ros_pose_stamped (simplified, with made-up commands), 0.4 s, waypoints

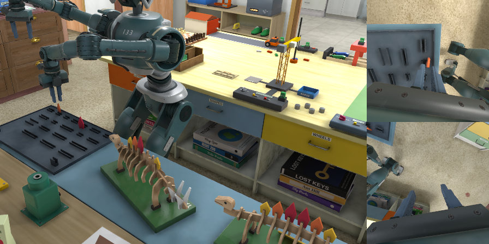R 367 -480 280, 0 1 -100, 71 -71 -1, 61. L 386 -129 77, 0 0 -100, -100 4 0, 15. Base. Camera 906 1267 745, -59 -64 -49, -75 67 3
right_pose: {position: {x: 0.3666, y: -0.4801, z: 0.2800}, orientation: {x: -0.924, y: -0.383, z: -0.001, w: 0.004}}
right_gripper: {position: 0.0606}
left_pose: {position: {x: 0.3864, y: -0.1285, z: 0.0774}, orientation: {x: 0.693, y: -0.721, z: 0.000, w: 0.001}}
left_gripper: {position: 0.0154}
base: {forward: 0.0000, left: 0.0000, turn_left: 0.000}

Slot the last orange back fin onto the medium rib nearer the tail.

right_pose: {position: {x: 0.3668, y: -0.4799, z: 0.2799}, orientation: {x: -0.924, y: -0.383, z: -0.001, w: 0.004}}
left_pose: {position: {x: 0.3857, y: -0.1287, z: 0.0430}, orientation: {x: 0.693, y: -0.721, z: 0.005, w: 0.000}}
base: {forward: 0.0000, left: -0.0001, turn_left: 0.000}
